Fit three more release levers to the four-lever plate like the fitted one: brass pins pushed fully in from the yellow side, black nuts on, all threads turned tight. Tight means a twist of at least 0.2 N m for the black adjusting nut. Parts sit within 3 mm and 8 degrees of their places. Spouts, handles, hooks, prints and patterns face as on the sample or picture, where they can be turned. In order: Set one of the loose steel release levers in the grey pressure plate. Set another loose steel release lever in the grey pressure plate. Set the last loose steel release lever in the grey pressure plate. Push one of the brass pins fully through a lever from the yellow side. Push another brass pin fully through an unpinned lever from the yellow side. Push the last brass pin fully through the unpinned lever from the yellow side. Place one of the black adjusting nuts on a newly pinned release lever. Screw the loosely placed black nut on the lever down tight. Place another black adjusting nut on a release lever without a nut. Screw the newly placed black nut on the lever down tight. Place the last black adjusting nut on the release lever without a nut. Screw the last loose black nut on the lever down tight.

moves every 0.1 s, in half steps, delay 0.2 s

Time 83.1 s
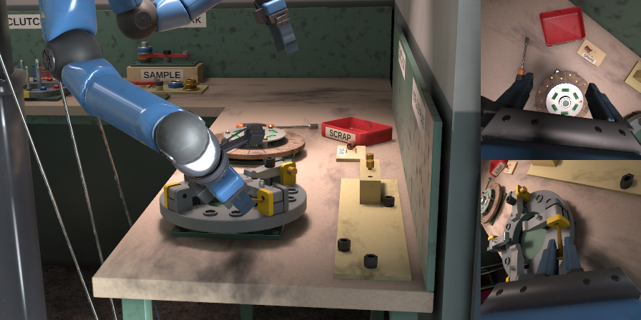C516 R504605557538567563553540425015e434543580 L534565725533594503522495403094e448540696

hold
R504502507
R510504510504500498500
R514504513504500498500
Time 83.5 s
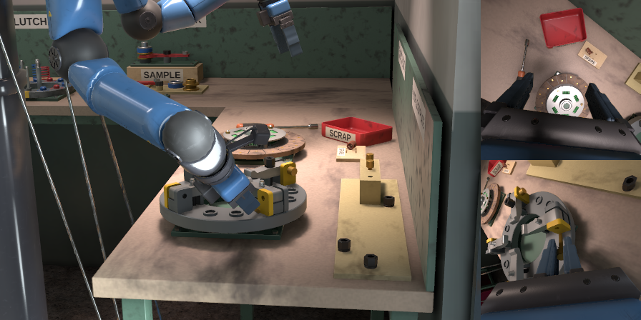C516 R506605559538568563553540425015e434543581 L536566727533595502522495403094e449540697

R516504517
R519506519501502497500
R521508523503502496500
R523512526504502495500
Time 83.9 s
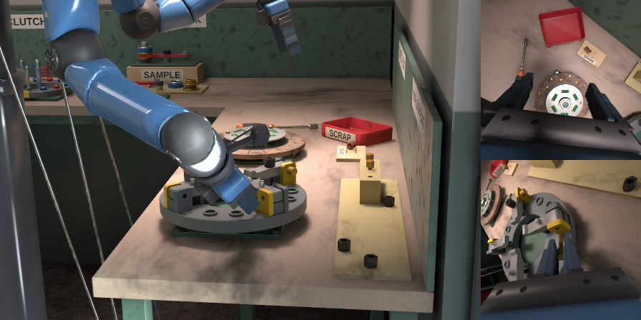C516 R506605559538567564553541425015e434543580 L536565725533594502521495402094e448540696

R525514530
R528518535504502498500
R529522537504502498500
R525522530
